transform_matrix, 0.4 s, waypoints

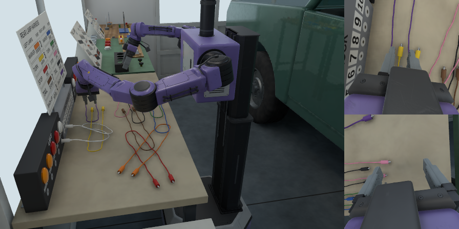R 400 -410 120, 42 0 -91, 0 -100 0, 94. L 578 -67 60, 2 -50 -86, -100 -4 0, 30. Base. Camera 423 1214 626, -16 -87 -46, -98 18 0
right matrix: 0.906 -0.002 0.423 0.400 -0.003 -1.000 0.003 -0.410 0.423 -0.004 -0.906 0.120; gripper: 0.094
left matrix: 0.032 -0.999 0.019 0.578 -0.863 -0.037 -0.503 -0.067 0.504 0.000 -0.864 0.060; gripper: 0.030
base: 0.000 0.000 0.000

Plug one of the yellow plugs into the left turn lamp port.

left matrix: 0.036 -0.999 0.021 0.579 -0.864 -0.042 -0.502 -0.069 0.502 0.000 -0.865 0.018
